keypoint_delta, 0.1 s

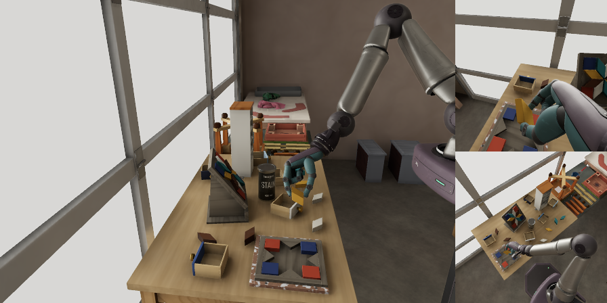R 178 423 786, -13 82 -56, -97 0 23, 16, tips 15 25 124, 15 66 125, 7 45 63, -10 43 56, -22 42 51. Base. Camera 628, -1 35 94, 100 4 0

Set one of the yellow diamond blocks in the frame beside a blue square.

R500503495488505513517505506t501512497i502487496m500500500r500500500l501499501
